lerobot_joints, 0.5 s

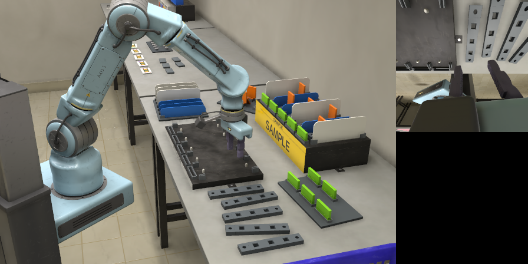R joints 74 27 32 111 -34 56 -27, 352 -351 141, 0 0 -100, -35 -94 0, 44. Torso joints 467. Base. Camera -619 -1114 765, 67 61 -42, 67 -74 -1
{"j1.pos": 74.5, "j2.pos": 26.9, "j3.pos": 32.0, "j4.pos": 110.8, "j5.pos": -33.8, "j6.pos": 55.7, "j7.pos": -26.8, "grip.pos": 61, "t1.pos": 467.0, "forward.pos": 0.0, "left.pos": 0.0, "turn_left.pos": 0.0}

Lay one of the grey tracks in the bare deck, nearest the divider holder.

{"j1.pos": 74.2, "j2.pos": 36.5, "j3.pos": 24.6, "j4.pos": 108.3, "j5.pos": -35.3, "j6.pos": 47.1, "j7.pos": -20.2, "grip.pos": 61, "t1.pos": 467.2, "forward.pos": 0.0, "left.pos": 0.0, "turn_left.pos": 0.0}
